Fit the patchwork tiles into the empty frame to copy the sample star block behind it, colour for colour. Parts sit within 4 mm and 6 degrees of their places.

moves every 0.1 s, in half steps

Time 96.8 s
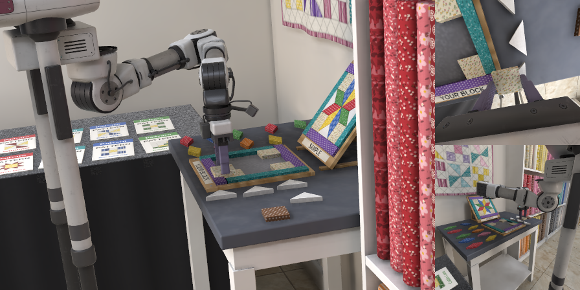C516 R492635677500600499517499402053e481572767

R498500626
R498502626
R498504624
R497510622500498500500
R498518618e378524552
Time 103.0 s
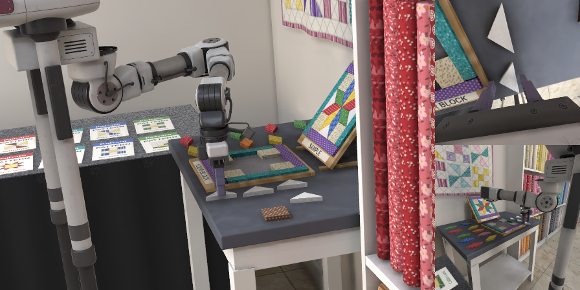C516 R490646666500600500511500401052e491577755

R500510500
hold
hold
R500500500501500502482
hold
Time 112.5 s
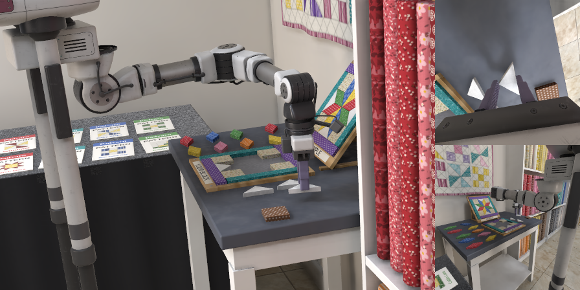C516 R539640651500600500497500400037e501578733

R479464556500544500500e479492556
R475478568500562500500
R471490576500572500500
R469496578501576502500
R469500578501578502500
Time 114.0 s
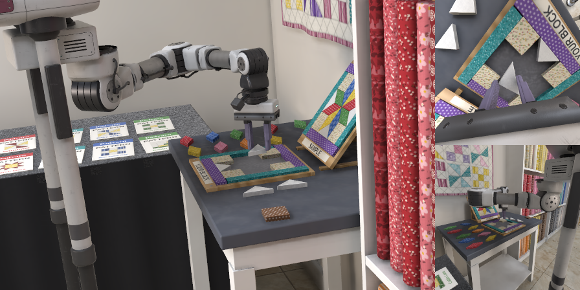C516 R516634710500600500411500545037e463582783

R471504578500580500500
R471510578500580500500
R472518573500576500500
R476524559501568502500e442522522
R482526545502558501500e457522515
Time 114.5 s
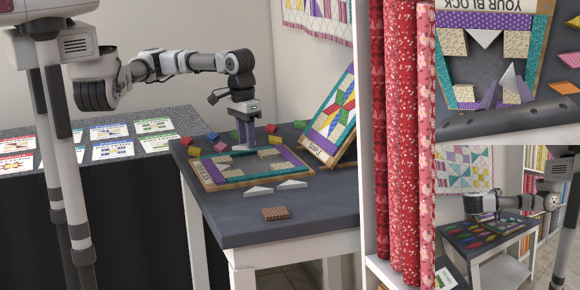C516 R508638730500600499460501592037e444586792

R490520528502540499500
R496510514500522500500
R499504504
R500502500500502500500
hold
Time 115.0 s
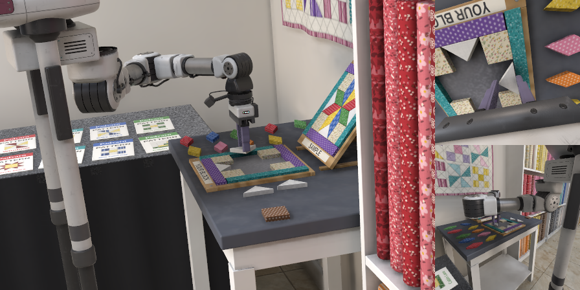C516 R507641734500600500479500598037e440588794

hold
hold
R500506500
R500512500
R501514502
R499512502
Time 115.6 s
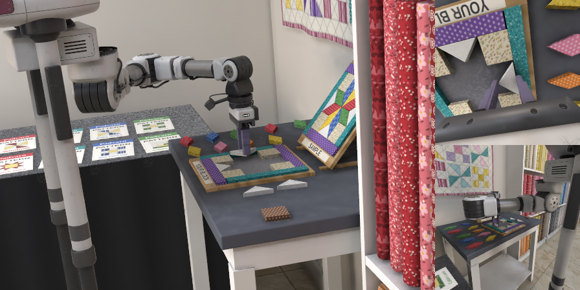C516 R507643734500600500479500598037e440589794

R499510502
R499508504
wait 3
R500500500500500500510
R500500500500500500508
hold
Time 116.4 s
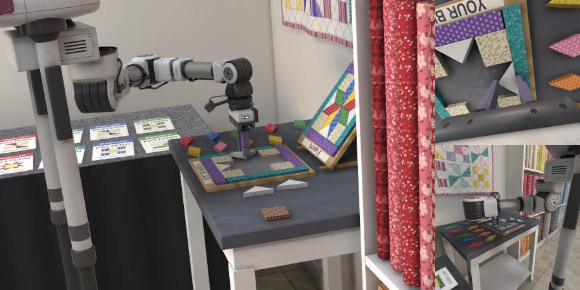C516 R507644734500600500480500598037e439590794

hold
hold
hold
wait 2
R500486500
R503472495500500500507
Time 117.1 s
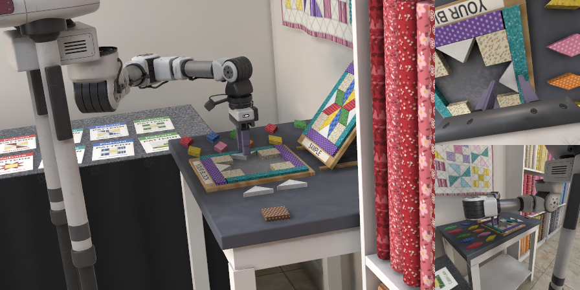C516 R507642734500600500480500598045e439589794

R511468474
R522470449500502500500
R534478421500504500500
R543484401500506500500
R547492392500506500500
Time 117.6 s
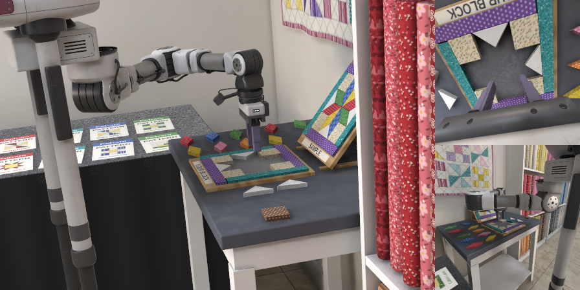C516 R515636716500600500483500598052e456585787

R547498392500506500500e606500435
R546502390499506498500
R548504389499506498500
R547510392500506500500
R544516397500506500500
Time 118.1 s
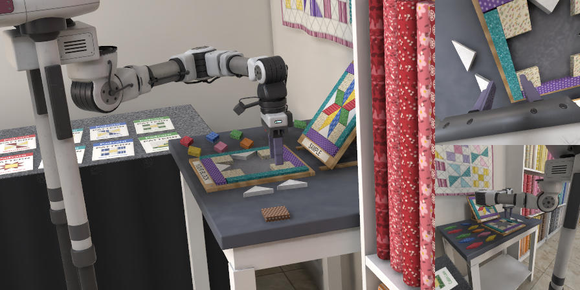C516 R528638686500600500488500599052e482584767

R537520416499506498500
R528520435
R518516461498504499500
R509510481
hold
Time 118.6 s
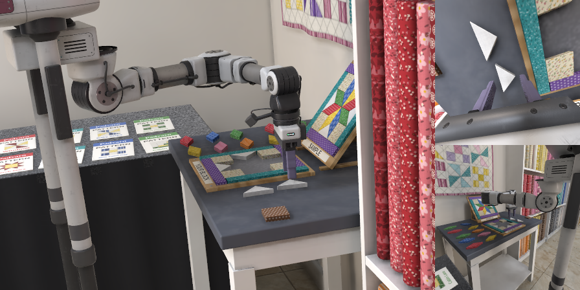C516 R533642674500600500492500600052e492585754

hold
hold
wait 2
R500514500
R500526500
R500528500
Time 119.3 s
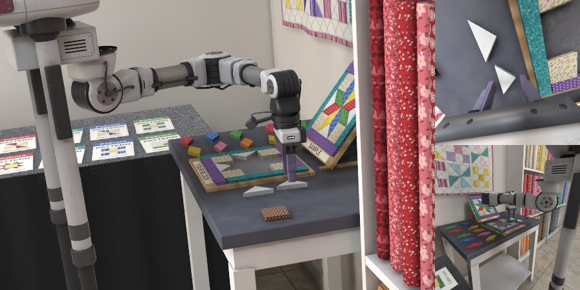C516 R533644674501600500492500600052e492587754

R500520500500498500500
R501510502
hold
hold
R500500500500500500482
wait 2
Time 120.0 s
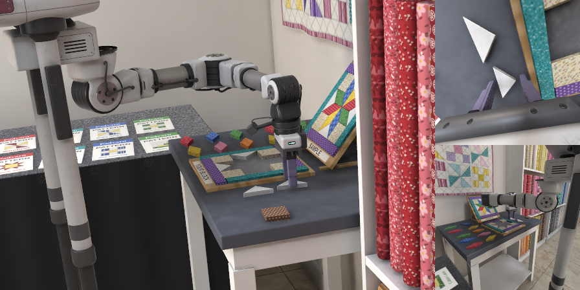C516 R533647674501600500491500600052e492588754

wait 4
R500500500500500500496
hold
hold
R498484501
R491468511
